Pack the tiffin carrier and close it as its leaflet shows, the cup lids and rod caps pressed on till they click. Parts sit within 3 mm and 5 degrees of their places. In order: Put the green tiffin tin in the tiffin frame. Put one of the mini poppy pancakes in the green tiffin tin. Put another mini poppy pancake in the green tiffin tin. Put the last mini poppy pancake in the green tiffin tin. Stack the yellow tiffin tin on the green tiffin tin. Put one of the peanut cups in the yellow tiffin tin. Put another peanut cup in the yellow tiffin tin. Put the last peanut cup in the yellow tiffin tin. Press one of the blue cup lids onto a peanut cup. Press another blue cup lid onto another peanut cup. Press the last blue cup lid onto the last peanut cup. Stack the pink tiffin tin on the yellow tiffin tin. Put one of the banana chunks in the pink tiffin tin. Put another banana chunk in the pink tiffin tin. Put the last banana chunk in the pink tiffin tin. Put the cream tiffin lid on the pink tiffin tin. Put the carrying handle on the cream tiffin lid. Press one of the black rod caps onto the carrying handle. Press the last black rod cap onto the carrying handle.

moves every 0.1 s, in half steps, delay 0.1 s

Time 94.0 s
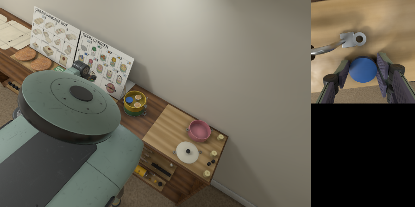C552 R426750443500600500578499437045e388691361

R519422474500486500500
R533428455500476500500
R546444442500466500500
R557468440498462500500
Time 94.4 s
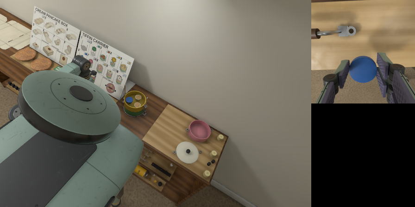C552 R431735437500600501585501447045e389683357

R566480445498460500500
R571482455498462500500
R580482468498462498500
R587482479500460498500e515478534
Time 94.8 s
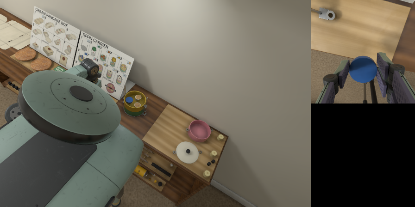C552 R444730426499600500596501473045e391676353

R590484489500460498500e515490554
R595482496500462498500e519498572
R599482500498462498500e528492581
R600484502498462498500e535492588
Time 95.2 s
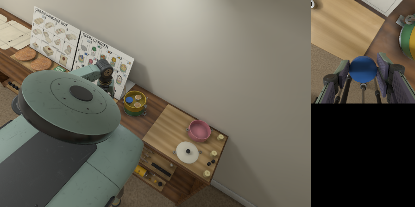C552 R463726424500600500600500501045e394672363

R600482504500460500500e541494591
R602480505500460500500e546502597
R600482504500462498500e555494588
R602484505500462498500e561496587
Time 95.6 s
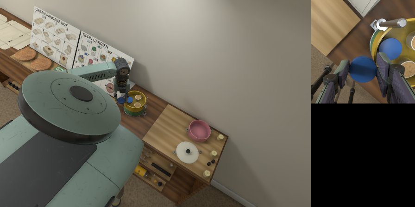C552 R485722425500600500596501529045e403670382

R594492504500464500500e562500579
R584502505500466498500e559512572
R560516504502476498500e541514551
R534526502502486498500
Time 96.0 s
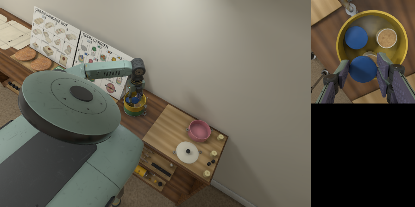C552 R503722426500600500586500552045e416670399

R514520499
hold
hold
hold
R498514500
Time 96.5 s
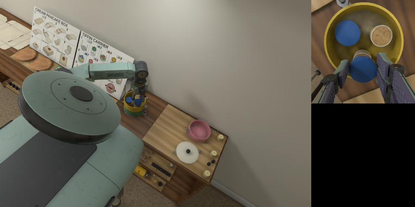C552 R506725426500600500584500555045e419671403

R496528500
R496532500
R498526500
R500520500
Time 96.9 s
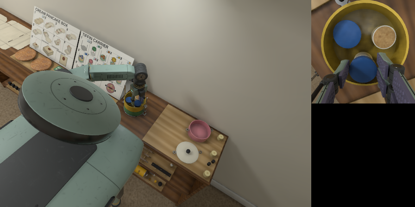C552 R505729426500600500584500555045e418673403

R500516500
R500516500
R498522500
R498524500
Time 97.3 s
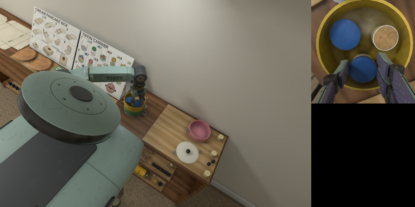C552 R506732426501600501584498555045e418674403

R500522500
R500516502
hold
hold
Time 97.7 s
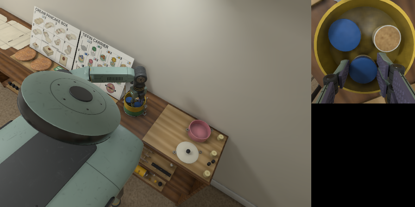C552 R506733426500600500584499555045e418675404

R500508500
R498502500
R498500500
R500500500500500500510
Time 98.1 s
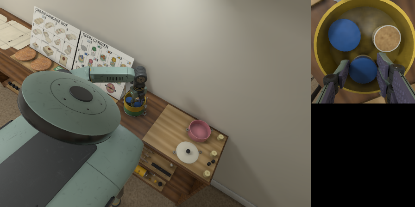C552 R506733426500600500584500555045e418675404

R500500500500500500505
hold
hold
R500496500
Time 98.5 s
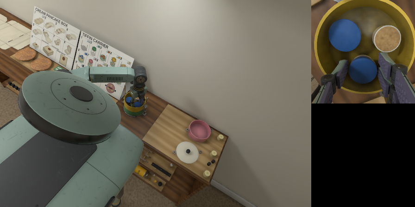C552 R506733426500600500584500555050e418675404

R500476502
R493454505
R474434503500504500500
R450430499498510500508e468494464
